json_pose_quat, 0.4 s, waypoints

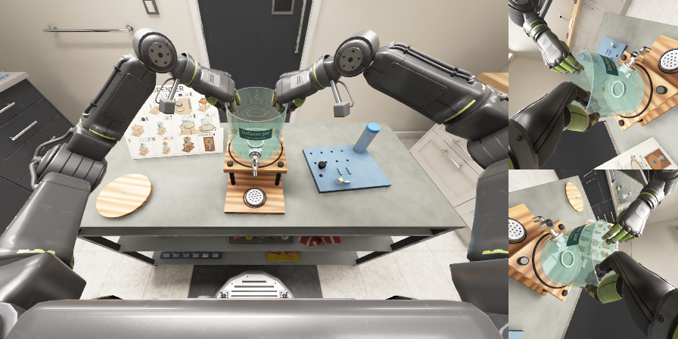R 565 -94 302, 50 -1 -86, 3 100 0, 0, tips 16 38 124, 23 50 125, 7 51 124, -10 43 56, -22 42 51. L 568 86 304, 50 -1 -87, 2 100 0, 0, tips 15 -43 123, 24 -56 125, 6 -57 125, -10 -43 56, -22 -42 51. Base. Head 0 52. Camera 101 -1 598, 62 0 -79, 0 -100 0
{"right": {"position": [0.565, -0.094, 0.302], "rotation": [0.261, 0.013, 0.965, -0.003], "gripper": 0.000, "thumb": [0.016, 0.038, 0.124], "index": [0.023, 0.050, 0.125], "middle": [0.007, 0.051, 0.124], "ring": [-0.010, 0.043, 0.056], "little": [-0.022, 0.042, 0.051]}, "left": {"position": [0.568, 0.086, 0.304], "rotation": [0.259, 0.013, 0.966, -0.001], "gripper": 0.000, "thumb": [0.015, -0.043, 0.123], "index": [0.024, -0.056, 0.125], "middle": [0.006, -0.057, 0.125], "ring": [-0.010, -0.043, 0.056], "little": [-0.022, -0.042, 0.051]}, "base": [0.000, 0.000, 0.000], "head": [0.001, 0.899]}

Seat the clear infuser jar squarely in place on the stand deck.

{"right": {"position": [0.566, -0.093, 0.301], "rotation": [0.259, 0.014, 0.966, -0.004], "thumb": [0.016, 0.063, 0.113], "index": [0.021, 0.040, 0.121], "middle": [0.005, 0.041, 0.118], "little": [-0.021, 0.041, 0.052]}, "left": {"position": [0.568, 0.087, 0.301], "rotation": [0.259, 0.012, 0.966, -0.001], "gripper": 0.001, "thumb": [0.018, -0.065, 0.113], "index": [0.021, -0.044, 0.120], "middle": [0.005, -0.046, 0.119], "ring": [-0.011, -0.042, 0.056], "little": [-0.021, -0.041, 0.052]}, "head": [0.000, 0.898]}
